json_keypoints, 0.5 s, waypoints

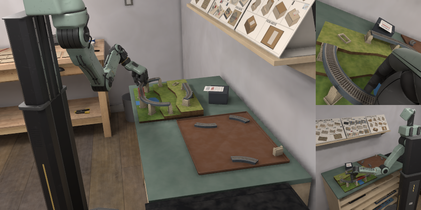R 182 632 93, 3 14 -99, 99 -10 1, 15, tips 20 31 149, 21 77 151, 9 54 75, -13 51 68. Base. Camera 744 -1348 876, -21 88 -42, 98 20 -6
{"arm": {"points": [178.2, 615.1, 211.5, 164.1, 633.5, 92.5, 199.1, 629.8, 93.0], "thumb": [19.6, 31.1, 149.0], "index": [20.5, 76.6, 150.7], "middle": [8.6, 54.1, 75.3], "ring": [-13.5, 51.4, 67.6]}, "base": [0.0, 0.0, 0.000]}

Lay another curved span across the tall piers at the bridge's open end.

{"arm": {"points": [178.6, 615.1, 215.8, 161.2, 633.6, 96.7, 202.8, 629.2, 97.3], "thumb": [19.5, 25.4, 148.5], "index": [19.5, 83.4, 150.2], "middle": [8.6, 53.1, 76.8], "ring": [-13.4, 50.6, 68.1]}}
